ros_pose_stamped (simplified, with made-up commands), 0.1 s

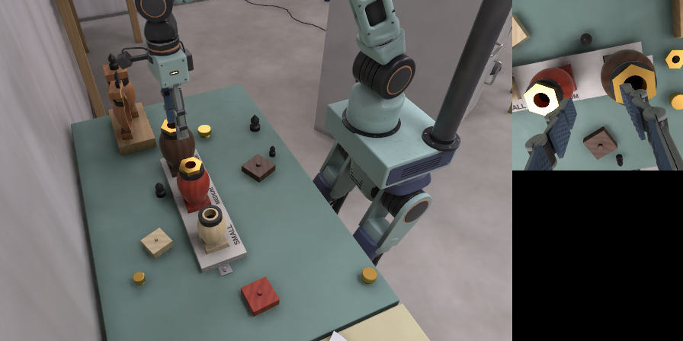R 513 -92 1105, 1 1 -100, 7 -100 -1, 59. Base. Camera 633 652 1673, -28 -65 -70, -92 40 0
pose: {position: {x: 0.5126, y: -0.0921, z: 1.1050}, orientation: {x: -0.999, y: -0.034, z: -0.005, w: 0.007}}
gripper: {position: 0.0586}
base: {forward: 0.0000, left: 0.0000, turn_left: 0.000}

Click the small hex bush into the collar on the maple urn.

pose: {position: {x: 0.5106, y: -0.1453, z: 1.1138}, orientation: {x: -0.998, y: -0.065, z: -0.017, w: 0.006}}
